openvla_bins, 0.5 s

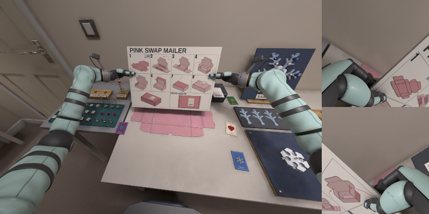R 235 -149 505, -99 -6 9, 10 -30 95, 0, tips 13 33 104, 19 42 105, 4 44 105. L -135 -169 538, 99 6 -8, -10 30 -95, 0, tips 12 -33 105, 19 -42 105, 3 -44 105. Base. Camera 500, -2 -68 -73

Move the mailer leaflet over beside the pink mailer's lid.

129 140 139 129 127 127 0 128 128 128 128 128 128 128 128 128 129 141 139 129 127 128 0 129 128 128 128 128 128 128 128 128 128 128 128
